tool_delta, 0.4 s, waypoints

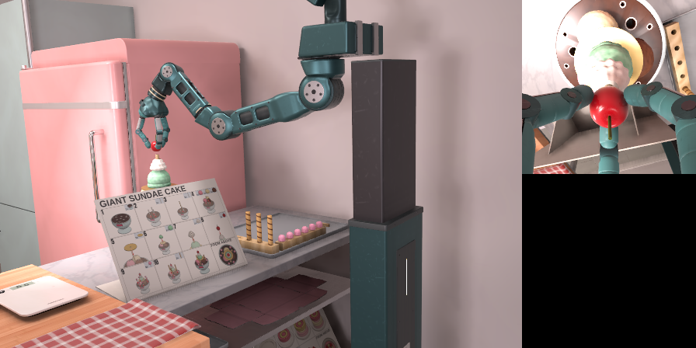R -363 185 1816, 0 100 0, 100 0 -8, 33, tips 0 -25 152, 21 12 153, -22 13 152. Base. Camera 563, -1 16 99, 100 4 0

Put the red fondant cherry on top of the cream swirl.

R498500502500500500485t500504499i497496498m502498499 B500500500
